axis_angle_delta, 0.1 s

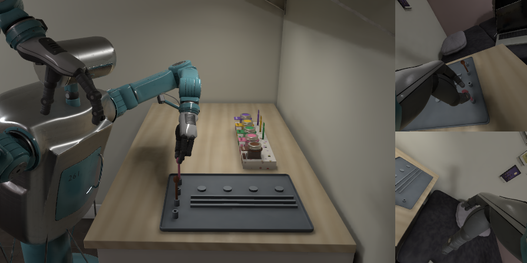R 445 -314 360, 0 0 -100, 100 0 0, 96, tips 15 -12 123, 21 106 124, 4 106 125. L 484 93 97, -22 -17 -96, -61 79 0, 9, tips 15 -30 124, 15 -63 125, 6 -44 74. Base. Camera 880 -840 566, -32 88 -36, 94 34 0

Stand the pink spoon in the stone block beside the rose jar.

right position: 0.0 0.0 0.0
left position: 0.0 0.0 -0.7; gripper: 0.3; thumb: 0.0 -0.4 0.0; index: 0.0 0.4 0.0; middle: 0.0 0.0 0.0
base: 0.0 0.0 0.0
